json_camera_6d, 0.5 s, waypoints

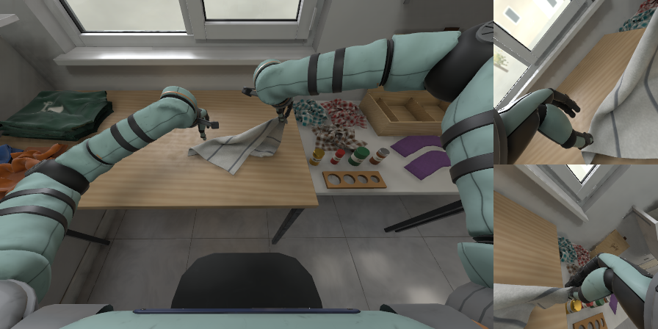R 119 -160 552, 6 52 85, 64 -67 37, 0, tips 5 32 104, 18 37 103, 4 46 107. L -144 -115 571, 0 53 85, 1 85 -53, 40, tips 12 -13 105, 18 -66 105, 3 -66 105. Base. Head 0 49. Camera 1381, 0 -58 -82
{"right": {"position": [0.119, -0.160, 0.552], "rotation": [-0.765, -0.524, 0.374, 0.641, -0.673, 0.368], "gripper": 0.000, "thumb": [0.005, 0.032, 0.104], "index": [0.018, 0.037, 0.103], "middle": [0.004, 0.046, 0.107]}, "left": {"position": [-0.144, -0.115, 0.571], "rotation": [1.000, -0.005, 0.003, 0.006, 0.848, -0.529], "gripper": 0.040, "thumb": [0.012, -0.013, 0.105], "index": [0.018, -0.066, 0.105], "middle": [0.003, -0.066, 0.105]}, "base": [0.000, 0.000, 0.000], "head": [-0.001, 0.851]}

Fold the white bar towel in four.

{"right": {"position": [0.119, -0.160, 0.551], "rotation": [-0.765, -0.525, 0.373, 0.641, -0.673, 0.368], "gripper": 0.000, "thumb": [0.019, 0.072, 0.080], "index": [0.014, 0.015, 0.088], "middle": [0.004, 0.029, 0.097]}, "left": {"position": [-0.094, -0.062, 0.571], "rotation": [0.963, -0.216, 0.159, 0.268, 0.820, -0.506], "gripper": 0.041, "thumb": [0.012, -0.013, 0.105], "index": [0.018, -0.066, 0.105], "middle": [0.003, -0.066, 0.106]}, "base": [0.000, 0.000, 0.000], "head": [-0.003, 0.851]}
